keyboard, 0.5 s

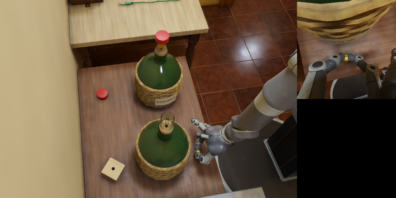R 227 1151 439, -41 91 4, 9 0 100, 7, tips 0 -17 175, 30 122 159, 0 14 178, -30 120 161. Base. Camera 1210, 2 86 51, 100 -2 0

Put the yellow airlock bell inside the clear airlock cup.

> a1 r43 l1 x7 thumb 0 1 0 index 0 -11 7 middle 0 -1 0 ring 0 -14 9
